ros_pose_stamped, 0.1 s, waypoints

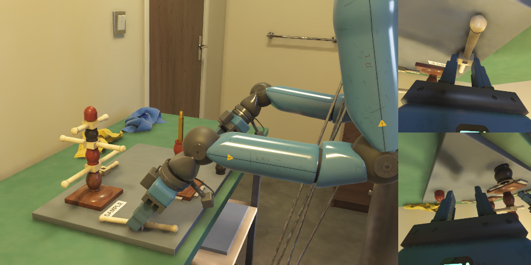R 380 -142 66, 54 46 -71, -64 76 0, 42. L 413 261 39, 58 9 -81, -15 99 0, 32. Base. Camera 66 898 480, 31 -90 -32, -94 -34 4
right_pose: {position: {x: 0.3801, y: -0.1420, z: 0.0662}, orientation: {x: -0.316, y: 0.867, z: 0.133, w: 0.360}}
right_gripper: {position: 0.0425}
left_pose: {position: {x: 0.4135, y: 0.2606, z: 0.0387}, orientation: {x: -0.070, y: 0.948, z: 0.024, w: 0.308}}
left_gripper: {position: 0.0317}
base: {forward: 0.0000, left: 0.0000, turn_left: 0.000}

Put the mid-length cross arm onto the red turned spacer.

right_pose: {position: {x: 0.3804, y: -0.1415, z: 0.0661}, orientation: {x: -0.320, y: 0.867, z: 0.133, w: 0.359}}
left_pose: {position: {x: 0.4134, y: 0.2605, z: 0.0387}, orientation: {x: -0.075, y: 0.948, z: 0.026, w: 0.309}}
left_gripper: {position: 0.0000}
base: {forward: -0.0001, left: 0.0003, turn_left: 0.000}
